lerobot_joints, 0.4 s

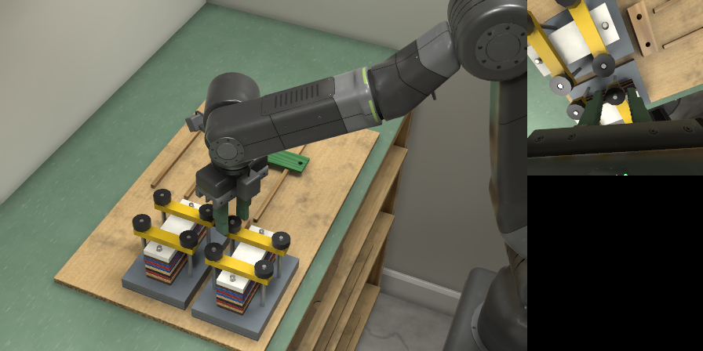R joints -22 30 83 0 67 41, 536 119 132, 0 0 -100, -33 -94 0, 35. Torso joints 412. Base. Camera 153 911 1008, 29 -69 -66, -91 -41 3
{"j1.pos": -21.8, "j2.pos": 30.0, "j3.pos": 82.6, "j4.pos": -0.2, "j5.pos": 67.4, "j6.pos": 41.1, "grip.pos": 32, "t1.pos": 412.1, "forward.pos": 0.0, "left.pos": 0.0, "turn_left.pos": 0.0}

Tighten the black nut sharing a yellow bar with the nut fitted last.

{"j1.pos": -25.2, "j2.pos": 20.2, "j3.pos": 82.0, "j4.pos": -0.2, "j5.pos": 77.7, "j6.pos": 38.5, "grip.pos": 69, "t1.pos": 412.0, "forward.pos": 0.0, "left.pos": 0.0, "turn_left.pos": 0.0}
